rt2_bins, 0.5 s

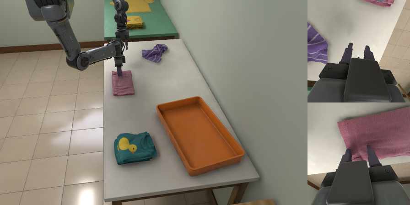R 305 73 28, 0 -1 -100, 0 -100 1, 48. L 349 261 116, 0 -21 -98, -100 0 0, 37. Base. Camera 310 -1389 933, 12 77 -63, 99 -16 0

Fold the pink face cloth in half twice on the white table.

0 128 129 122 128 128 128 123 128 128 128 128 128 128 154 128 128 128
